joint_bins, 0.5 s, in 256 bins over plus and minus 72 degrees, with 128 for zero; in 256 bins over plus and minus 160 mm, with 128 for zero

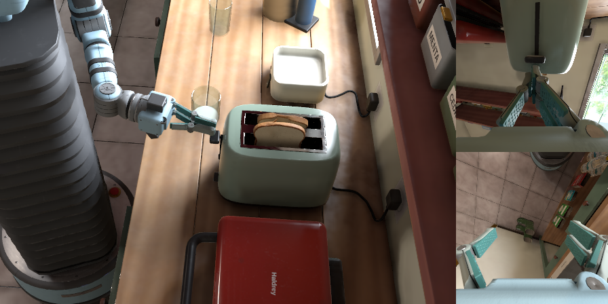R joints 70 0 45 0 -115 0, 553 -212 277, 0 0 -100, 0 100 0, 120. L joints -19 3 111 -81 -59 85, 338 419 187, 54 84 -7, -84 54 0, 0. Torso joints 499. Camera 1008 210 1059, -55 21 -81, 30 95 4

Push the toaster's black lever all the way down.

129 127 125 128 130 128 255 131 128 106 116 130 150 0 128
